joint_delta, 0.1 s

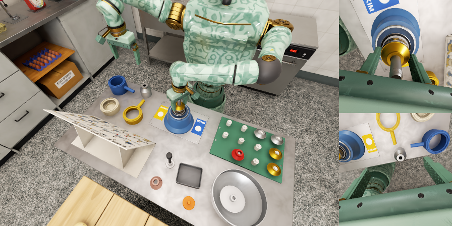R joints 154 60 -127 108 155 -115 79, 440 -332 324, -1 1 -100, 0 -100 -1, 110. L joints 108 1 -101 85 -111 95 -66, 464 -62 146, 0 0 -100, 87 -50 0, 57. Torso joints 262. Base. Camera 901 115 758, -50 -27 -82, -42 90 -4

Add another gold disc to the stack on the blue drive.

L499502502500503500498516 B500500500
